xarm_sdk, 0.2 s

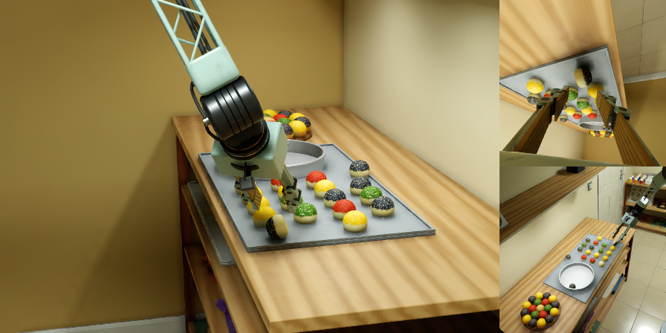R 860 -258 93, 34 62 -71, -87 49 1, 64. Base. Camera 520 -1830 630, 18 94 -28, 98 -19 -2
arm.set_servo_cartesian([860.1, -258.3, 93.4, 179.2, 44.6, -119.8])
arm.set_gripper_position(311)
base.move(0.0, 0.0, 0.0)

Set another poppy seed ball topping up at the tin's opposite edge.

arm.set_servo_cartesian([863.5, -257.6, 91.0, 180.2, 45.0, -119.8])
base.move(0.1, -0.2, 0.0)
